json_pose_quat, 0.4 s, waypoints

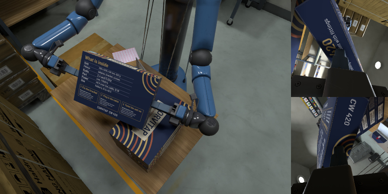R 629 -65 1041, -28 91 -29, -25 -36 -90, 0. L 551 288 1029, 21 -98 1, 18 5 98, 0. Base. Camera 850 471 1694, -40 -31 -86, -59 80 -1
{"right": {"position": [0.629, -0.065, 1.041], "rotation": [0.565, -0.802, 0.022, 0.192], "gripper": 0.000}, "left": {"position": [0.551, 0.288, 1.029], "rotation": [0.712, 0.689, 0.139, 0.010], "gripper": 0.000}, "base": [0.000, 0.000, 0.000]}

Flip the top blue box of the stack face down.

{"right": {"position": [0.646, -0.047, 1.027], "rotation": [0.524, -0.845, -0.063, 0.087]}, "left": {"position": [0.573, 0.299, 1.016], "rotation": [0.638, 0.762, 0.055, 0.094]}}
